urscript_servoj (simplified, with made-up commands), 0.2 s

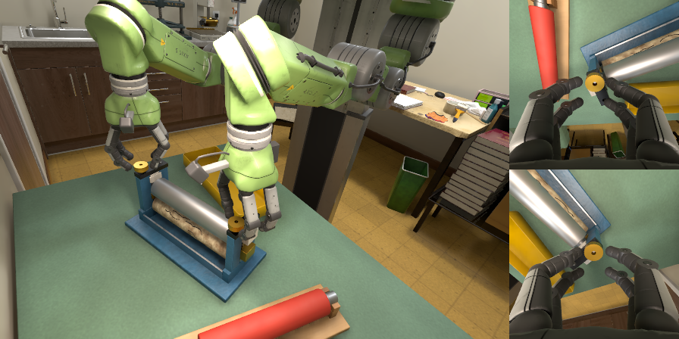R joints -7 60 12 44 101 166 150, 675 -137 1020, -5 -6 -100, 76 -65 0, 34, tips 18 -25 147, 18 25 147, -18 25 147, -18 -25 147. L joints -7 54 41 10 125 139 -161, 669 134 1019, -7 3 -100, -41 -91 0, 34, tips 18 25 147, 18 -25 147, -18 -25 147, -18 25 147. Torso joints 692. Base. Camera 955 312 1336, -72 -43 -54, -57 81 11
right: servoj([-0.1233, 1.0420, 0.2031, 0.7752, 1.7558, 2.8961, 2.6124])
right: rq_move(187)
right: set_thumb([0.018, -0.025, 0.147])
right: set_index([0.018, 0.025, 0.147])
right: set_middle([-0.018, 0.025, 0.147])
right: set_ring([-0.018, -0.025, 0.147])
left: servoj([-0.1164, 0.9417, 0.7131, 0.1750, 2.1873, 2.4311, -2.8105])
left: rq_move(186)
left: set_thumb([0.018, 0.025, 0.147])
left: set_index([0.018, -0.025, 0.147])
left: set_middle([-0.018, -0.025, 0.147])
left: set_ring([-0.018, 0.025, 0.147])
set_torso([0.692])
set_base([0.000, 0.000, 0.0000])

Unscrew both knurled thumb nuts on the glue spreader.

right: servoj([-0.1242, 1.0426, 0.2013, 0.7751, 1.7611, 2.8895, 2.5976])
right: rq_move(209)
right: set_thumb([0.018, -0.019, 0.147])
right: set_index([0.018, 0.019, 0.147])
right: set_middle([-0.018, 0.020, 0.147])
right: set_ring([-0.018, -0.019, 0.147])
left: servoj([-0.1163, 0.9369, 0.7193, 0.1752, 2.1841, 2.4371, -2.8016])
left: rq_move(208)
left: set_thumb([0.018, 0.019, 0.147])
left: set_index([0.018, -0.020, 0.147])
left: set_middle([-0.018, -0.020, 0.147])
left: set_ring([-0.018, 0.020, 0.147])
set_base([0.000, 0.000, 0.0002])
